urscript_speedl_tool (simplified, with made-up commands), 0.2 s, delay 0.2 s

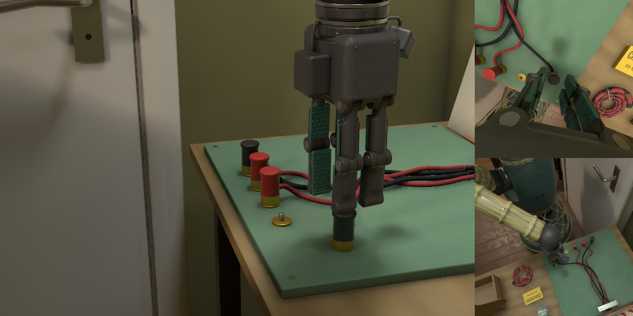R 99 251 594, 1 100 0, 39 0 -92, 33. Camera 323, -1 36 93, 100 2 0

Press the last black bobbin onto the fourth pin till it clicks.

speedl(in_tool([0.002, -0.002, 0.046, 0.00, 0.00, 0.00]), a=5)
rq_move(179)
